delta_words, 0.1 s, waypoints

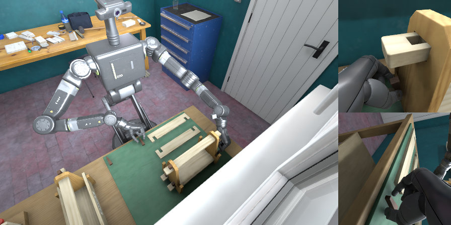R -165 856 527, 34 79 -52, 84 0 55, 14, tips 15 26 125, 15 68 126, 6 43 74, -10 40 66, -22 39 59. L 261 811 429, -46 79 -39, -60 4 80, 0, tips 15 -37 124, 16 -59 125, 7 -46 63, -10 -43 56, -22 -42 51. Base. Camera 880, 1 75 66, 100 -1 0

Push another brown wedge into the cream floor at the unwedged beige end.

R right 0 open 1t500500500i500500500m500500500r500499499l500500499 L left 1 up 8 near 1 tipnear 5 ccw 1 tipright 7 open 1t501489496i501510497m500501501r500501501l500500500 B501500500
